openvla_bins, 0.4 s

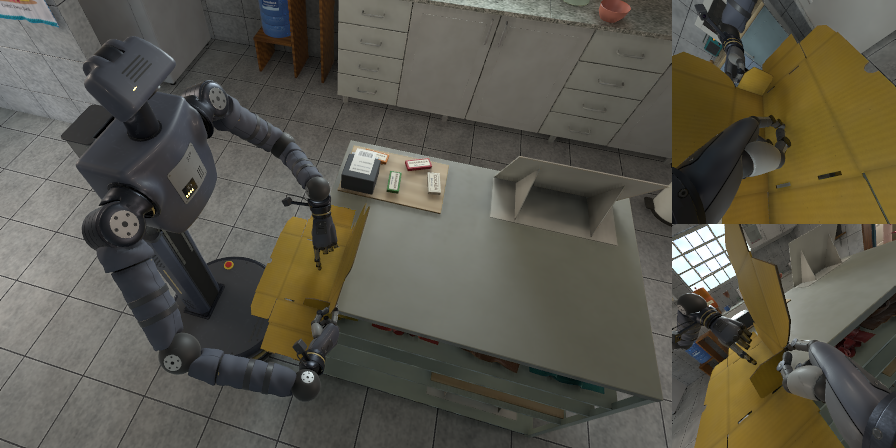R -60 260 1135, -40 -42 82, 90 -36 25, 0, tips 33 78 95, 33 111 121, 6 40 64, -10 38 59, -22 37 54. L -38 85 1291, 17 51 85, 2 -86 51, 0, tips 33 -78 95, 29 -110 121, 6 -40 64, -10 -38 59, -22 -37 55. Base. Camera 2002, 1 -56 -83

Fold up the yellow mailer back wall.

148 150 134 125 129 128 0 128 128 128 126 128 128 128 128 128 128 128 128 128 128 128 128 128 128 128 128 128 0 128 128 128 128 129 128 128 128 128 128 128 128 128 128 128 128 128 128
